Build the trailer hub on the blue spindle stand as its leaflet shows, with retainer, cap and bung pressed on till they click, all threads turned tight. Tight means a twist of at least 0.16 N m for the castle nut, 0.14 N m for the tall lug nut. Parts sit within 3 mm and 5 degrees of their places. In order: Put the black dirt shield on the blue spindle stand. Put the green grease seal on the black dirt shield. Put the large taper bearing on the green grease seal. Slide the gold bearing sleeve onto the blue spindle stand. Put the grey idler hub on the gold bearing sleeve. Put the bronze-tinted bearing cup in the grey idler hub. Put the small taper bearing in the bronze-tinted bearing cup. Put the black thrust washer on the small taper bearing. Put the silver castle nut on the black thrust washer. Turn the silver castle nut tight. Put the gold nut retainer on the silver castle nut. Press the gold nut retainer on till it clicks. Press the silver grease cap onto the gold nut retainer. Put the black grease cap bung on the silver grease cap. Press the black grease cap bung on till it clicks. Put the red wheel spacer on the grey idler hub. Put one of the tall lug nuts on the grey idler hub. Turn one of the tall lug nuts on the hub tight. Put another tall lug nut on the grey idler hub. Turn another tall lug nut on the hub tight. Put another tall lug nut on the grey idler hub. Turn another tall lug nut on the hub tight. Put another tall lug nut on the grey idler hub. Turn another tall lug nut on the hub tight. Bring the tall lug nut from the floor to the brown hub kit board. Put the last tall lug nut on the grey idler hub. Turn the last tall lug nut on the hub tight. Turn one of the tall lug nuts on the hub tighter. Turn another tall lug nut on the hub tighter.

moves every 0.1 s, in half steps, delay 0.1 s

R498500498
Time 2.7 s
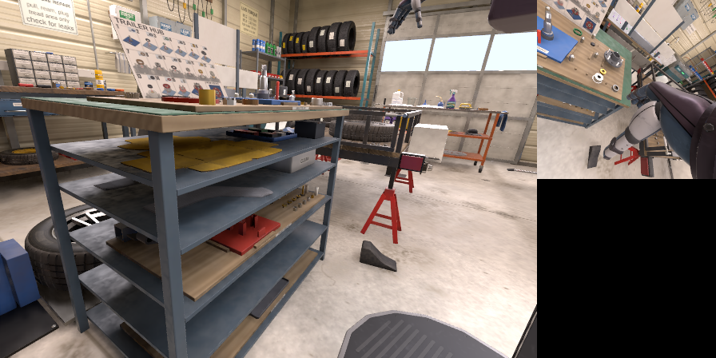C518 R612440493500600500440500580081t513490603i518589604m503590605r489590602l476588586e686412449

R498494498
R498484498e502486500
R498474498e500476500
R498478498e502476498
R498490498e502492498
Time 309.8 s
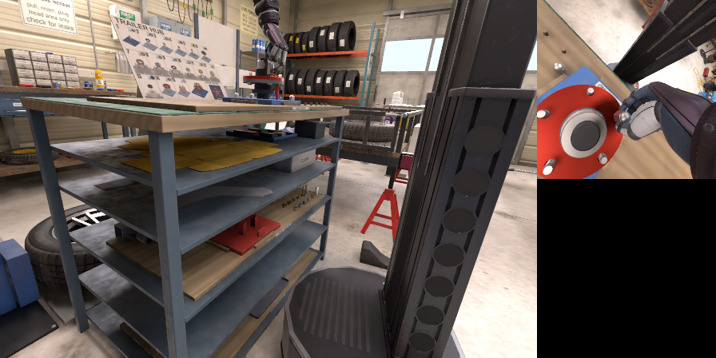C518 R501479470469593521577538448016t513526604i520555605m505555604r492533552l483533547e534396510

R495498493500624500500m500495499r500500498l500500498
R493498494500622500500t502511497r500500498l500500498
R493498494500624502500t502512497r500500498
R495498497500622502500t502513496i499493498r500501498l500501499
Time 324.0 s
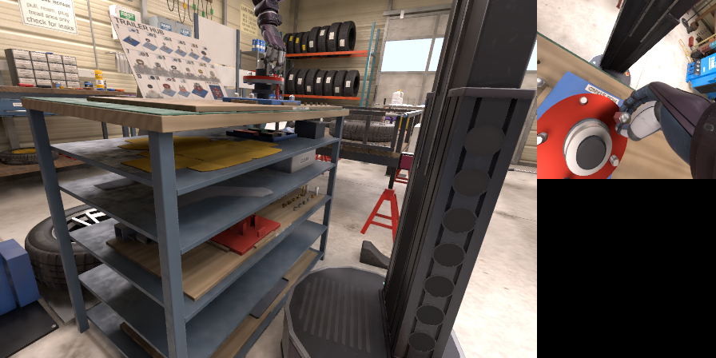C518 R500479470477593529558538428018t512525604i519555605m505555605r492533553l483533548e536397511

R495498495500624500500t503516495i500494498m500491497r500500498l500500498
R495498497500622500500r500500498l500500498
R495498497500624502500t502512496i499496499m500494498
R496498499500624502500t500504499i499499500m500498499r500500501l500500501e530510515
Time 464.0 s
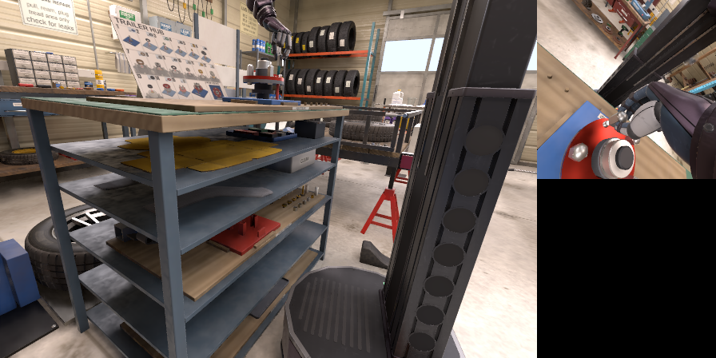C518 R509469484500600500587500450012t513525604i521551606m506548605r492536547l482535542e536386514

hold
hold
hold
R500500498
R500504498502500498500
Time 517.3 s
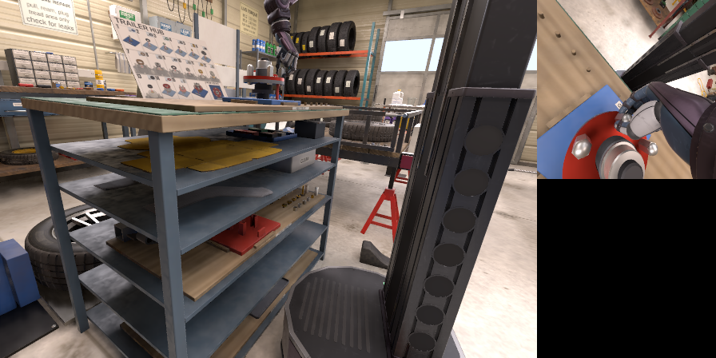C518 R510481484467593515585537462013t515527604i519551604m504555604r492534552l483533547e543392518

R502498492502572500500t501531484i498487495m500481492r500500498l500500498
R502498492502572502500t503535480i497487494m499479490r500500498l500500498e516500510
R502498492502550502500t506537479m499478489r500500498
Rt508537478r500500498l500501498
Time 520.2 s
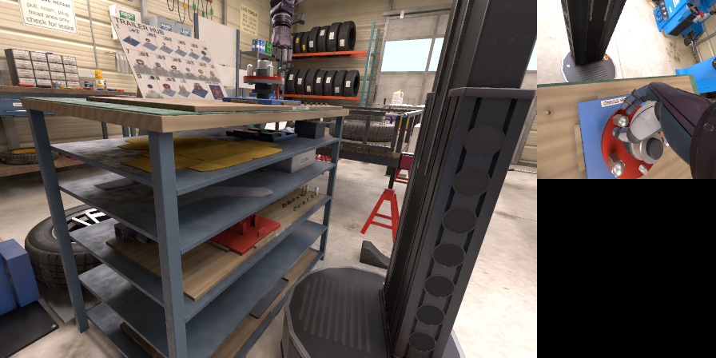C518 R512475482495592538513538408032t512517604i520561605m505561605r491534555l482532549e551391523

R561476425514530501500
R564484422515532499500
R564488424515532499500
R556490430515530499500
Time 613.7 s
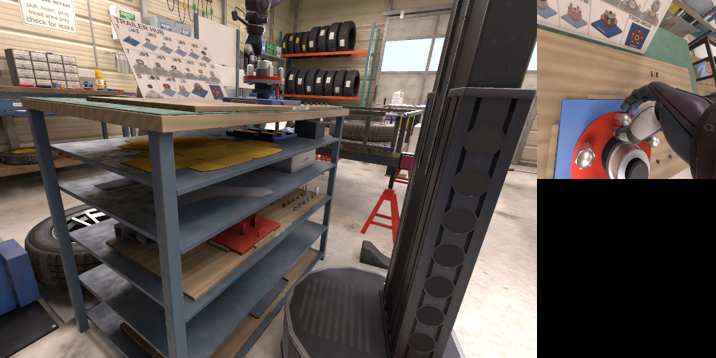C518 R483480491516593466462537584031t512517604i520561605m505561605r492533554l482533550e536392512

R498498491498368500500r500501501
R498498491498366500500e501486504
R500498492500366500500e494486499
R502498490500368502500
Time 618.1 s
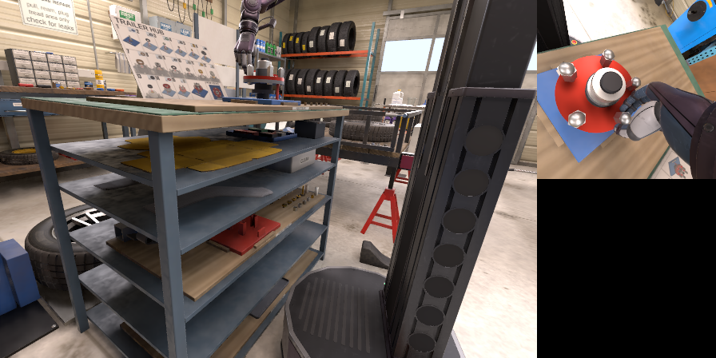C518 R483480491505593537488537408020t513523604i519556605m505555605r492534555l482532550e534394510

Rt501512497i500497499m500496498r500500498l501501498
Rr500500497
Rt501511497i500495499m500494498
R500500498500522500500t501511497i499495499m500493498r499500498l500500498
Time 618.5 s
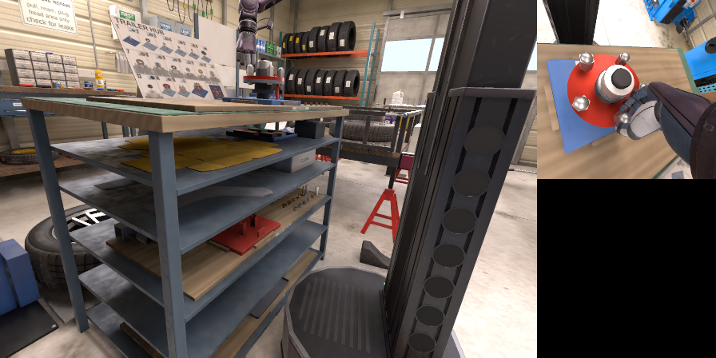C518 R483480490498593537506537407017t513525604i520555605m505555605r492534554l482533548e533394509

R498500498502568500500r499500498
R496500499502608500500t501513496i499495499m499493498r500500498l500500498e511484515
R496500501502628500500t502514496r500500498l500500498
R495500503500632500500t502515495i499495498r500500498
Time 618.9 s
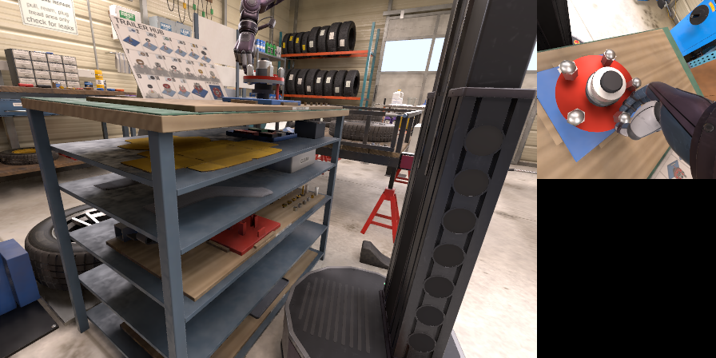C518 R483480490511593536473538412016t512525604i520554605m505554605r492534551l482533546e535394511

R497498503500632500500t502514496r500500498l500501498
R497498503500634500500t502513496i499495499r500501498e510490510
R499498504500634500500
R499498504500632500500t501512496l500501499
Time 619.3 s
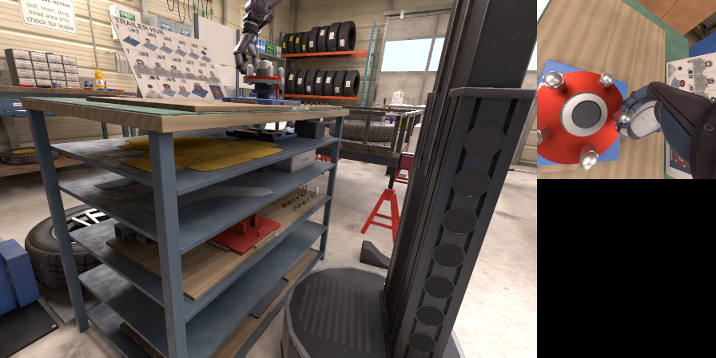C518 R483480491535592515415538463015t513526604i520554605m504553605r492534549l482534544e536390513

R499498504502634500500t501511496m501495498r500501499
R501498504502634500500t501509498i500496499m501496499
R502498502502636500500t501508498e499514496
R503498503500634500500i499498499m500497499r499501499
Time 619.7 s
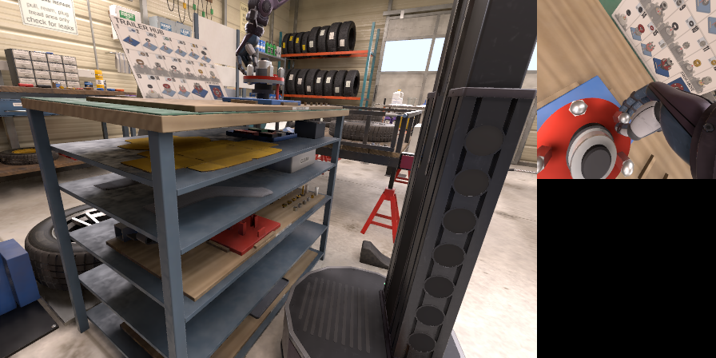C518 R483480491534593484417538541016t512525604i520554605m505553605r492535547l482535543e538392514

R504498501500634500500t502507498m500498499e488510487
R506498501500634500500t502504499i500499500m500499500r500501500e485508484
R504498499500634500500t501501500i501500500m501500500r501499500
R502498498500590500500t500499500i501502500m500502500
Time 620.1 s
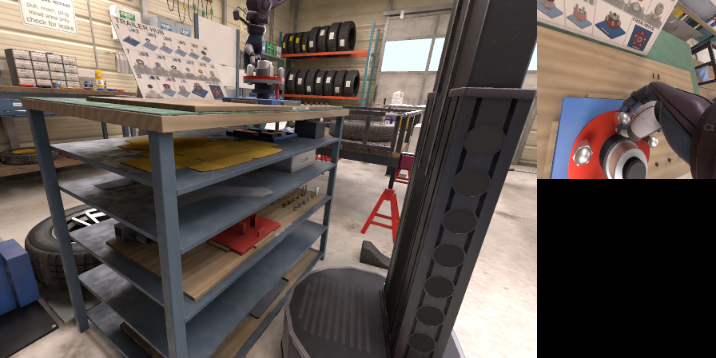C518 R484480491509593464476537590017t511524604i519554605m505553605r491536547l482535543e537394512

R498500498500500500500t501497500i500504500m500504500
R494500499500418498500t502494500i500507501m500508500r500500501l500500501e504484509
R495500497500376498500r500499505l500499503
R495498495500368500500m500504500r499499504l501497504
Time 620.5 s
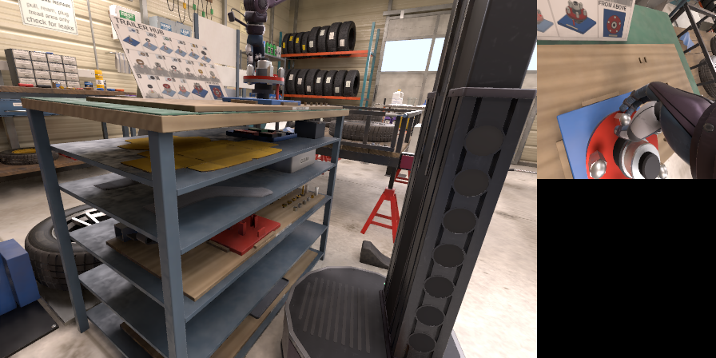C518 R483480491504593463490537592025t511520605i520558605m506557605r492535547l482535543e536395511

R498498491500368500500t501499500i500501500l500499503e508480512
R498498491500368500500r500500502e504478509
R498498491500368500500t500501500l500500501e497480503
R498498491500370500500r500500502l500500501
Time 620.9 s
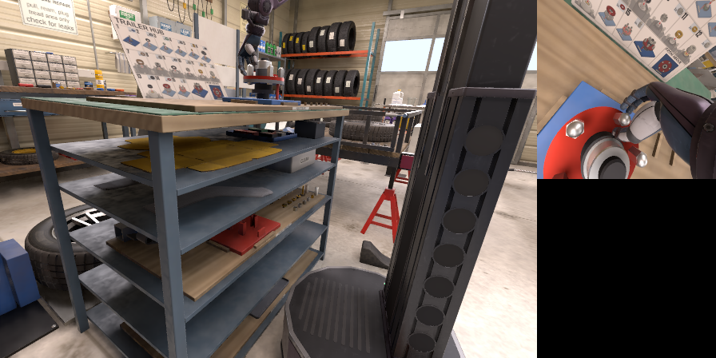C518 R483480491531593479423537552032t513517605i520561606m506561605r492534552l481533547e537391513

R500498492500370500500r500500502l500500501
R502498490500368500500l500500501
R504498491500366500500r500500502l501500501
R506498491500366500500t500506500i500494500m500495500l501499502
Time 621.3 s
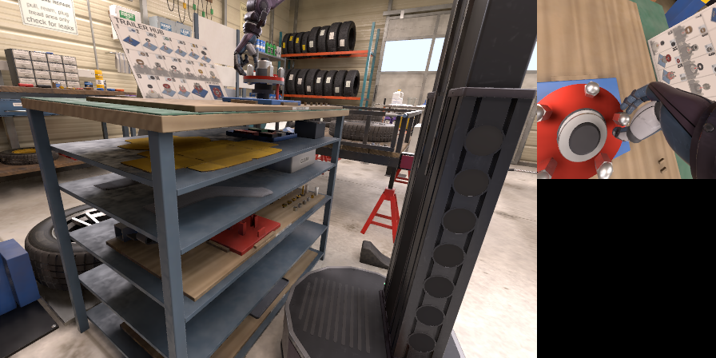C518 R483480491537593509410538477031t512517605i520561606m506561605r492534554l481533548e536389513

R506498493500366500500
R508500493500366500500t500505500i500494500m500495500l500500501e491520486
R507500495500366500500i500498500m500499500e485514483
R507500497500410500500t501507498i499496499m500498499r500500499l500500499
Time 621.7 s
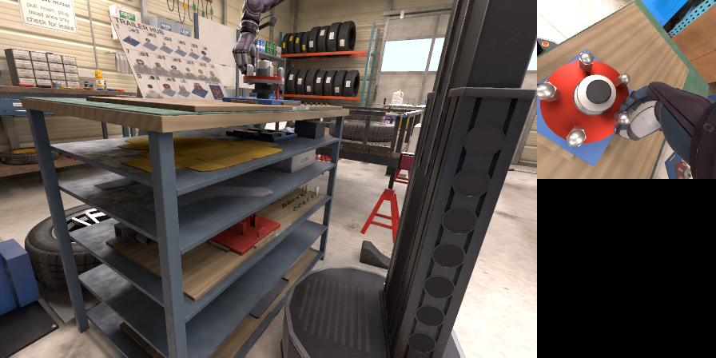C518 R483480490517593534460538416021t513523605i520556606m506556605r492534555l482532550e535393511

R500498498500498500500t501513496i499493498m499495498r500500497l500500498
R496498499500582500500t501517494i499492497m499493497l501500498
R494498499502624500500i499492497l501501498e509480514
R494498501502632500500t501515495i498491497m500492497r500500498l501501498
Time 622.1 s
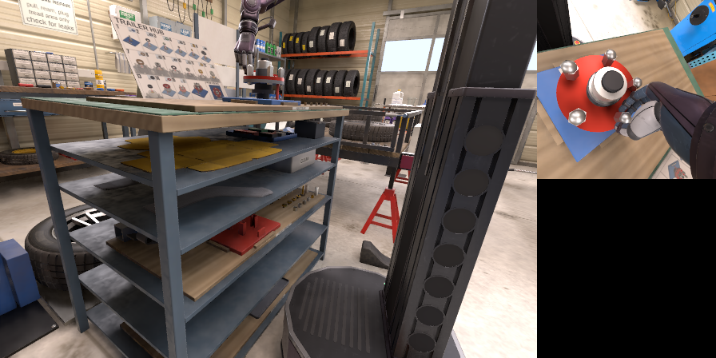C518 R484480491512593536473537411016t513526604i520554605m505555604r492534553l482533548e535394511

R493498503502632500500i498492498r500500498l500500498
R495498503500634502500r500500498l500500498e514492513
R497498505500634502500r500500498l500500498
R497498505500634500500
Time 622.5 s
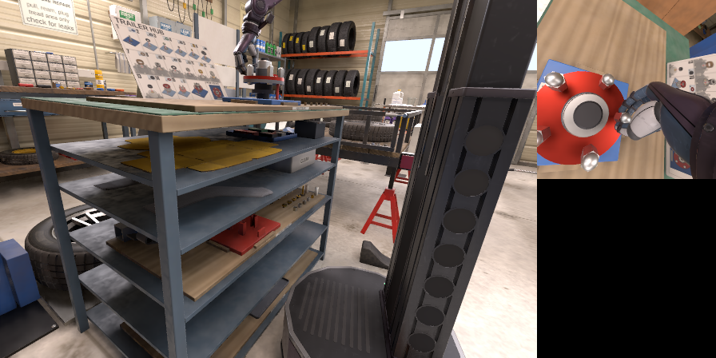C518 R483480491535593515416538462016t513526604i520553605m505555604r492534551l482533546e536390513

R499498506500634500500t501514496i499493498m500493498r500500498l500501498
R499498504500634500500t501513496i499494498r500501498e500512498
R501498506500634500500t502512496i499496498m500494498
R503498505500634498500t503510497i499498499m500496498l500501499
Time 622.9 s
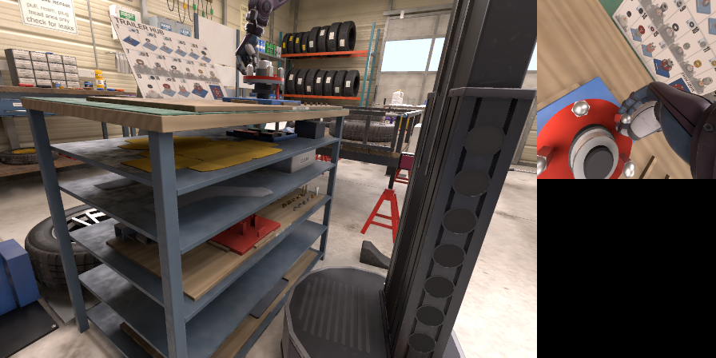C518 R483480491533593483416537540015t511525604i520551605m505555605r492534548l482534543e538392514

R507498506500634498500t505508498i499500500m500496499r499501499e488512487
R508498502500634498500t504505499i500499500m500497499r500501500e483506484
R504498499500632500500t501501500m500501501r500500501l500499500e481508482
R503498497500612500500t501498500i500500499m500504501r500499501
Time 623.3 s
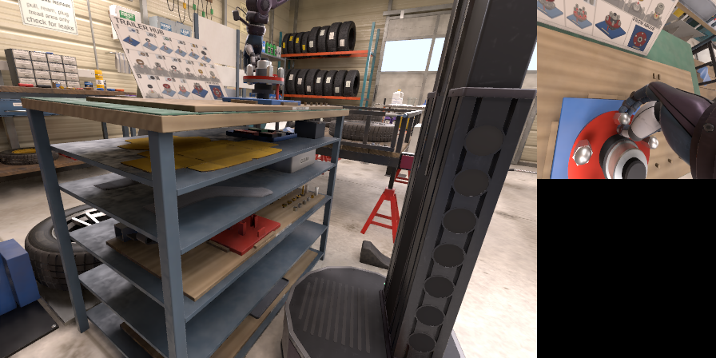C518 R484480492509593463476538589016t508524604i520553605m506553604r492535547l482535543e537395512

R503500497500566498500t502497500i500502500m500506501
R503500497500524498500t502494500i500507500m500507500r500499501l500500501
Rt503495500i500509501m500506500r500500502l500499502
R502500498500500500500i499506500m500502500r500500505l501499505
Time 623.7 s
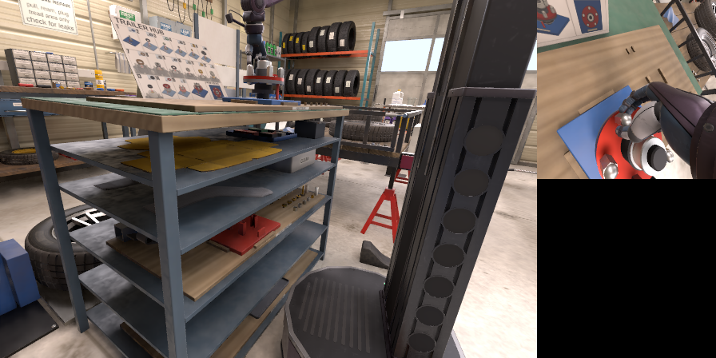C518 R483480491491593464523538590024t509520604i520555605m506560605r492534548l482534543e535396510

R501500496500496500500t502499500
R501500496500460500500i500501500r500500503
R501502496500416500500r500500502
R500500498500384500500r500500502l500500501e511482517
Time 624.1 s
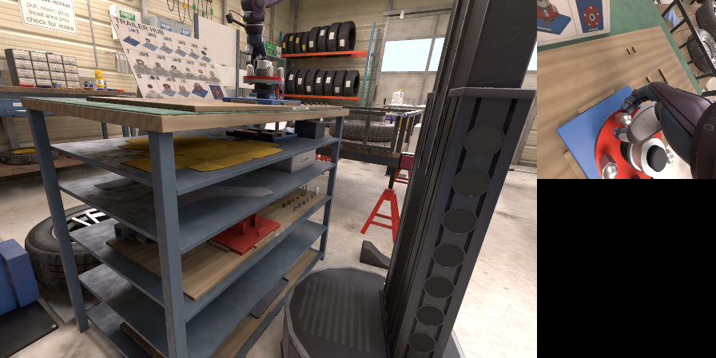C518 R483480491493593463517538591032t512517604i520561605m506562605r492534553l482533548e535396510

R497500495500376500500l500500501
R495498493500374500500l500500502
R496498489500374500500e506482510
R496498489500374502500e501480506
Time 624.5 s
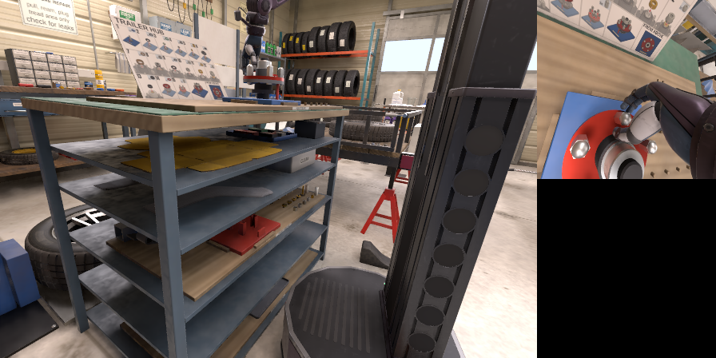C518 R484481491522593469448538577032t512517604i520561605m506562605r492534555l482533549e537394513

R498498489500378502500t500504500i500496500m500495500e497482503
R502498492500414502500t500511500i500489500m500488500
R503498495500458500500i500489500
Rt501507498i499497499m499497498
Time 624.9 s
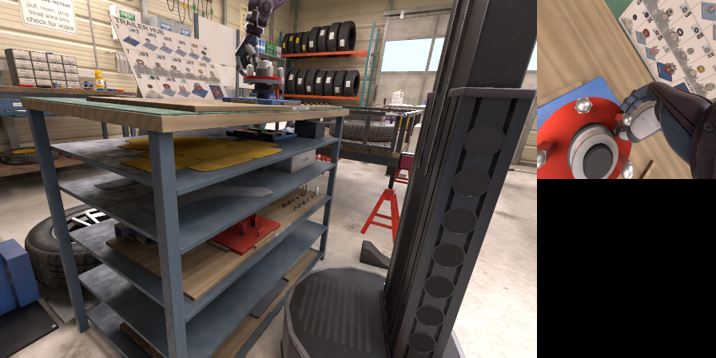C518 R483481490536593492410537520022t512522604i520557605m506557605r492534555l482533550e537390514

Rt502520492i498494497m499490494r500500498l500500498
Rt504532483i498488494m499483491
R500498498500504500500t502524489i499491496m500486493r500500497l501500498
R500498500500528500500t502524489i499490497m499483493l501500498
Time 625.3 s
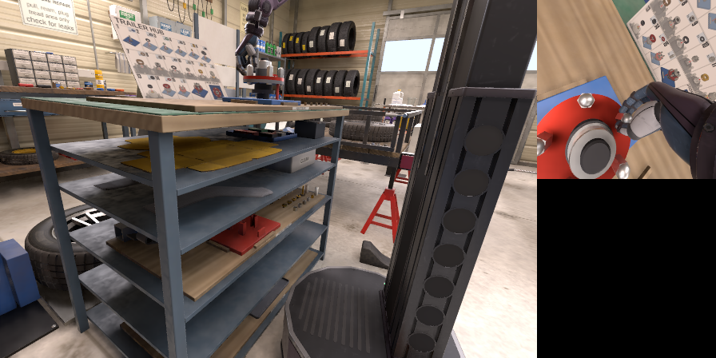C518 R484481490537593493409537516014t514527603i519552604m505557605r492534554l482533549e537390514

R500498500500556500500r500500498
R500498502500576500500r500500498l500500498
R500498502500578498500t504528486i498490496m500481492r500500498l500500498e497508495
R500498502500556498500t506532483i498490496m500479491r500500498
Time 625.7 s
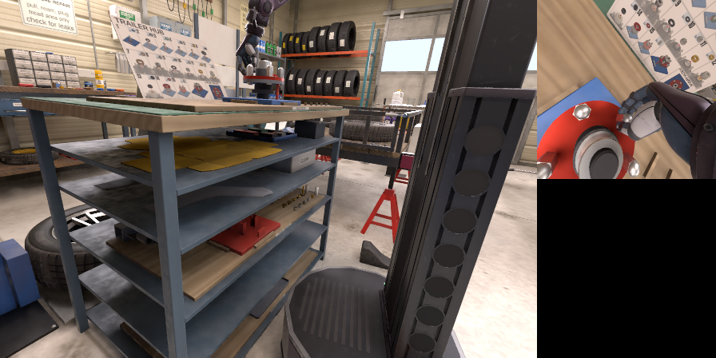C518 R483480490533593483417537542012t511528603i520549603m504556605r492534551l483533546e538392514

Rt509535479i498490495m500477489r500500498l500500498
R502498500500508498500i498491496m502477488r500501498
Rt510535479l500501499
Rl500501499
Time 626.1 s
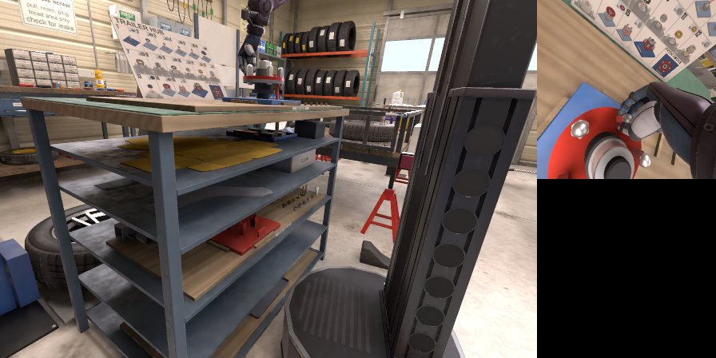C518 R483480490527593476430537561011t509528603i521547603m505557605r492534549l482533544e537392513

R500498500498514498500
R500498502498542498500t510535479r499501499l500501499
R499498504498566498500
R501498504498580498500e490508490
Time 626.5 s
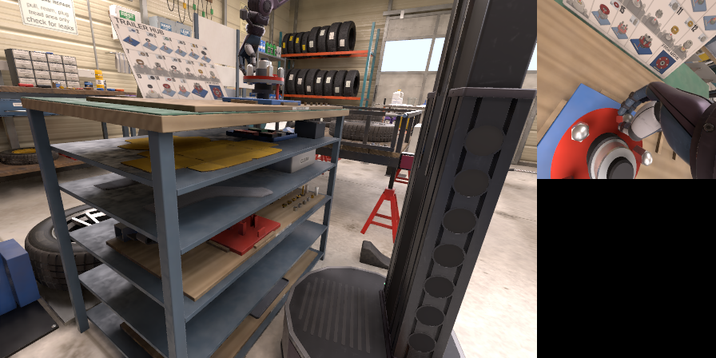C518 R483480490525593473437537568011t508528603i520547603m507557605r492535548l482534543e537393513

R501498504498570498500t514536479m496475488r500501499
R501500504498544498500
R502500502t517535479i498494497m495474487
Rt519536478
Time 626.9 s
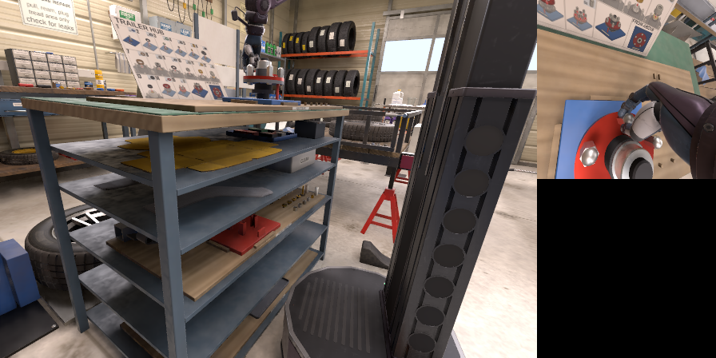C518 R482480490511593465470536588010t504528602i519545602m508558605r491536547l482535543e536394512

hold
Rt517530484i499496498m496477489
Rt507512496i499498499m498491497
Rt500499500i500501500m500501500
Rt500497500i500503500m501503500
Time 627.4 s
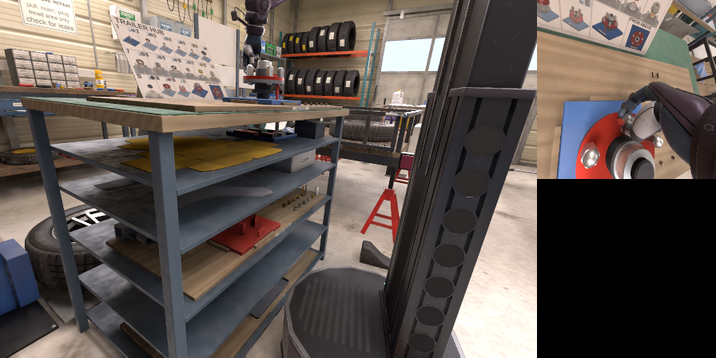C518 R482481491510593465471536589011t503527602i519545602m508558605r491536547l482535543e536394511

Rt501496500i501506501m501506500
Rt506491501i501513502m499508500r500500501l500499501
R502498498t509491502i501516503m498503500r500498505l500498504
Rt510493502i500512502m498498500r500499504l500499503
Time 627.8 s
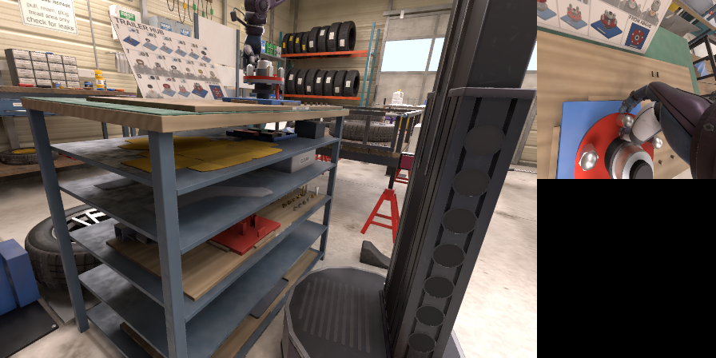C518 R482481491511593464472537588027t506520603i520554604m508565605r492536547l482534543e536394511

R501494496t505499501i499504501m498496500r500499506l500500504
R501470494500498500500r500499504l501500503
R501442496500494500500t500502500l501499503
R503438495500482500500r500500502l501499502
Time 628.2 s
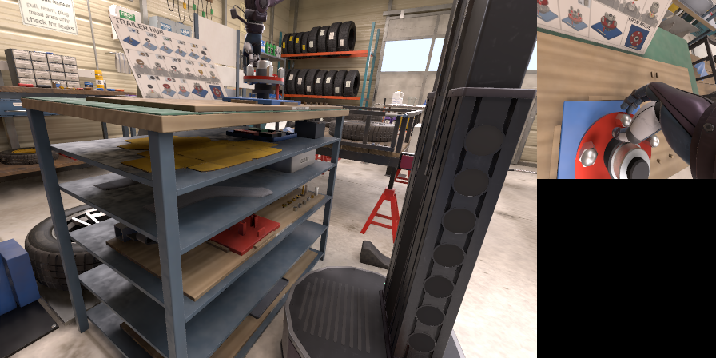C518 R482477491511593464471537588032t513516604i520561605m505561605r492534554l482533548e536394512

R506456491500468500500r500500501
R507474487500460500500l500500501
R507482487500458500500e506478510
R507486487500458500500
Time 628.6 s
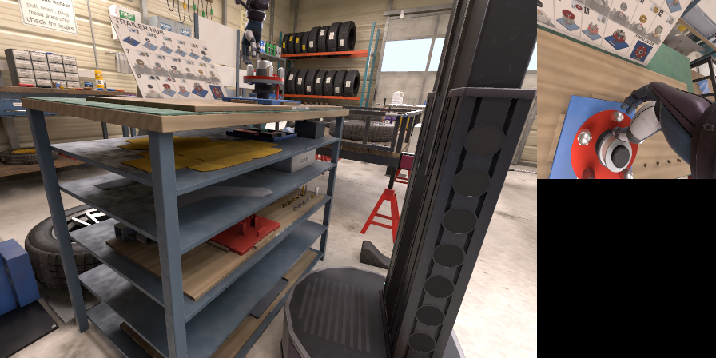C518 R483469490518593467454537581032t513517604i520561605m505561605r492534555l482533550e538388515

R507488487500456500500
R507490487500456500500
R506490489500458500500
R507492487500458500500
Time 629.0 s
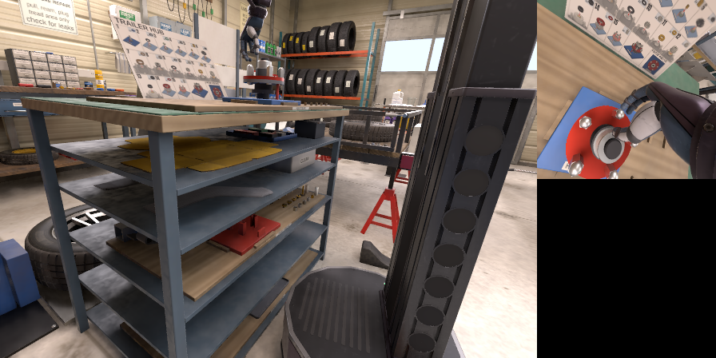C518 R485468488526593474433537565032t513517604i520561605m505561605r492534555l482533550e539385516

R507492487500458500500
R509494488500458500500
R509492488500458500500
R509494488500456500500
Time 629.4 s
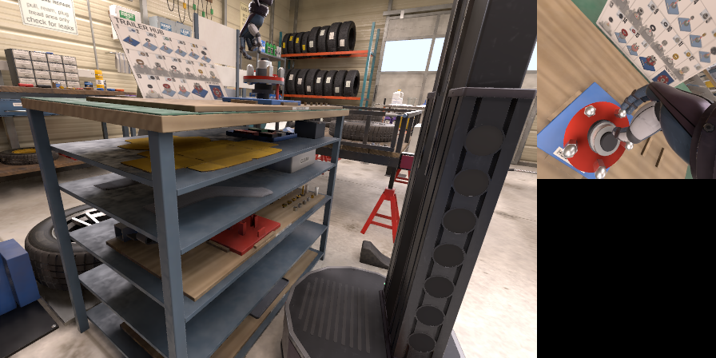C518 R486466486533593482418537544032t513517604i520561605m505561605r492534555l482533550e541384517

R507494487500456500500e500486502
R507494487500458500500
R507494485500458500500
R509494486500458500500
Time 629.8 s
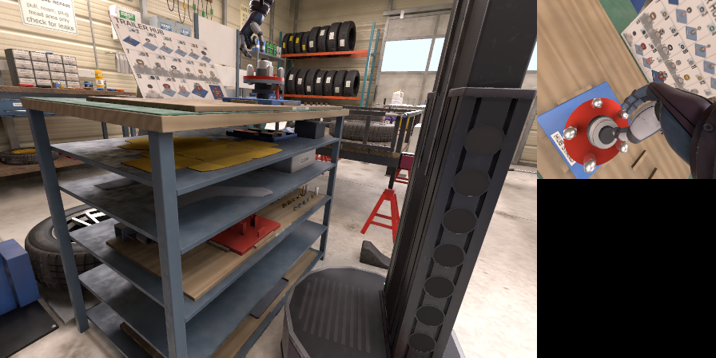C518 R487465485536593492409537519032t513517604i520561605m505561605r492534555l482533550e541382518

R509496488500458500500
R509496488500458500500
R509496488500458500500
R509496488500458500500
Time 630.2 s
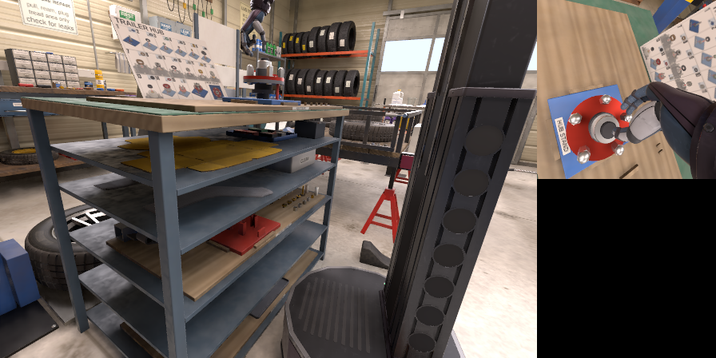C518 R489465483537593502407537493032t513517604i520561605m505561605r492534555l482533550e541381518

R509496488500458500500
R509496488500458500500
R509496488500458500500e493486496
R511496486500456500500e493486496
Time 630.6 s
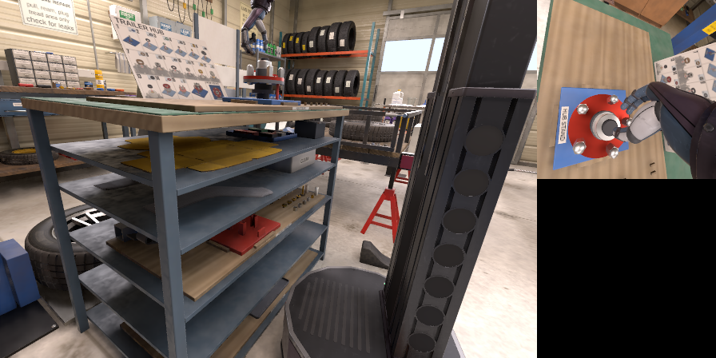C518 R490464482535593512413537468032t513517604i520561605m505561605r492534555l482533550e541381518

R509496486500456500500e495494497
R509496486500458500500e500500500
R509496488500458500500e500500500
R511496488500458500500e495494497
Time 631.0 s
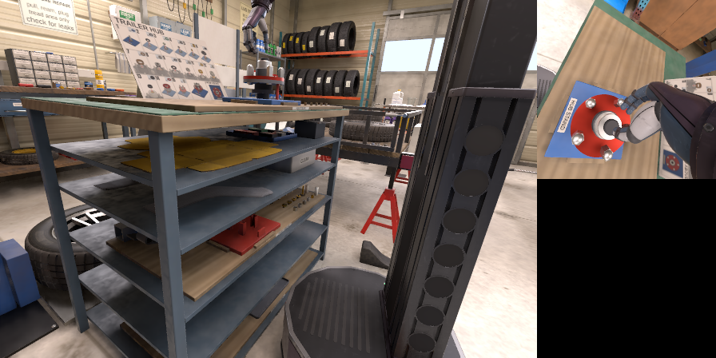C518 R492464480530593522425537445032t513517604i520561605m505561605r492534555l482533550e540379518

R511496488500458500500e495494497
R509496488502458500500e495496497
R511496488502456500500e500502500
R511496488500458500500e497504497
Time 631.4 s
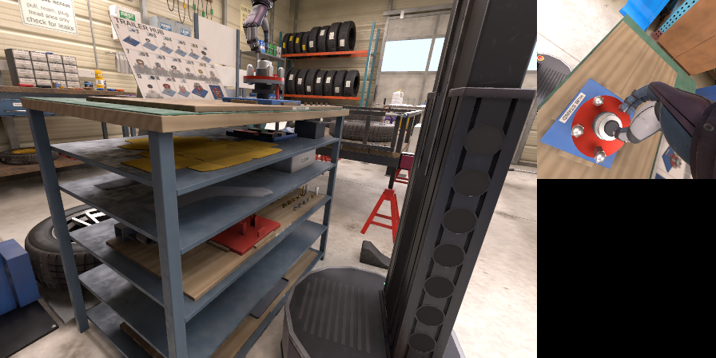C518 R493463478521593531446537425032t513517604i520561605m505561605r492534555l482533550e539378517

R511498488500458498500
R511498488500458498500
R511498488500456500500
R511498488500456500500
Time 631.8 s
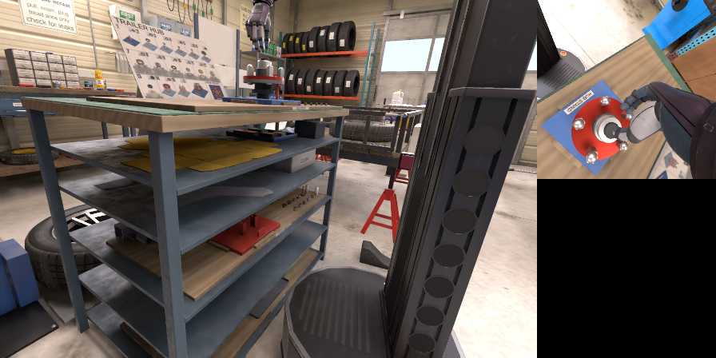C518 R495463477514593535466538414032t513517604i520561605m505561605r492534555l482533550e539378517

R510498490500458500500
R511498488500458500500
R511498488500458500500
R511498488500458500500
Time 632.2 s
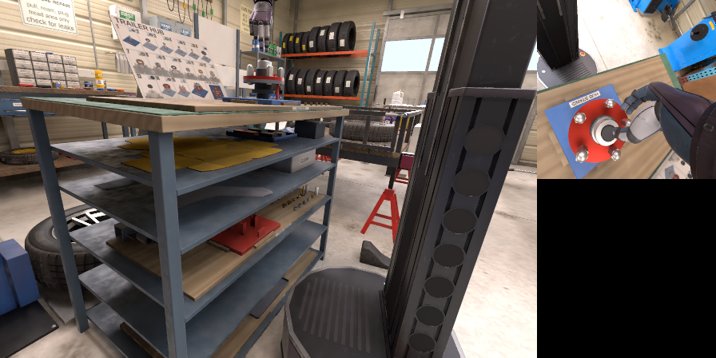C518 R496462475503593537492537408032t513517604i520561605m505561605r492534555l482533550e538379516

R510498490500458500500e491494494
R510500490500458500500e491494494
R510500490500458500500
R508500491500472500500
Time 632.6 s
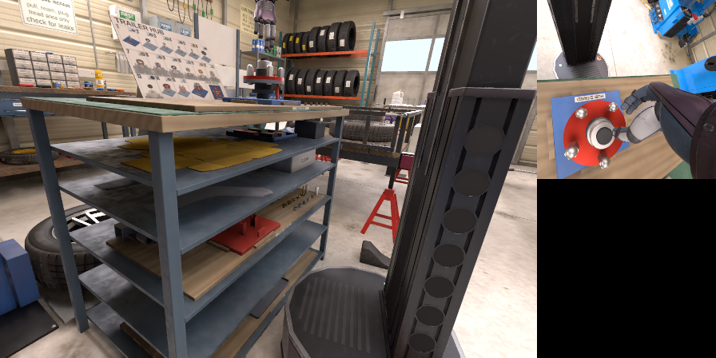C518 R498462473493593536517537409032t513517604i520561605m505561605r492534555l482533550e537379515

hold
hold
hold
R505500495502484500500
R508500491502468500500
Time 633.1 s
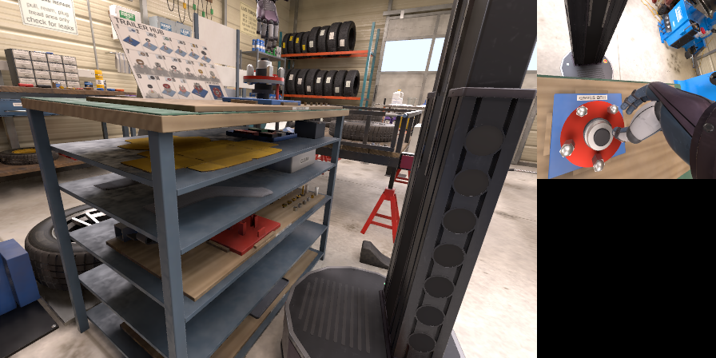C518 R498462473489593535526537411032t513517604i520561605m505561605r492534555l482533550e536379515

R510502490500458500500
R510502490500458500500
R510504490500458500500
R510506490502458500500
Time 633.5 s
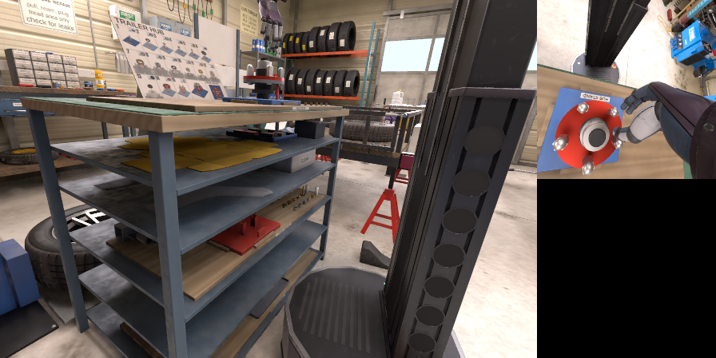C518 R499463472481593532545537419032t513517604i520561605m505561605r492534555l482533550e535380514

R510512490500456500500
R510520492500460500500e488506489
R506540493500472500500
R503556497502486500500
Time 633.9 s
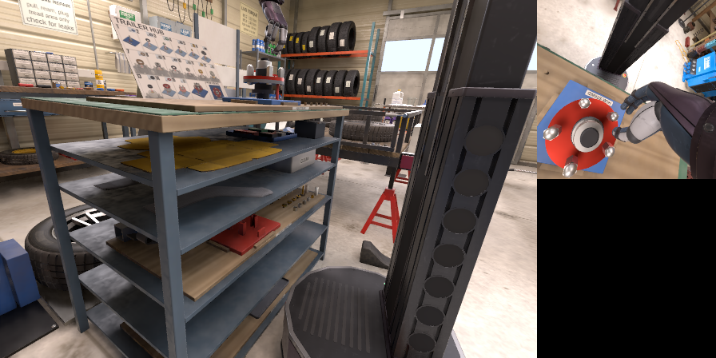C518 R501465470473593526566537435032t513517604i520561605m505561605r492534555l482533550e533381512

R503546497
R502520498500498500500
hold
hold
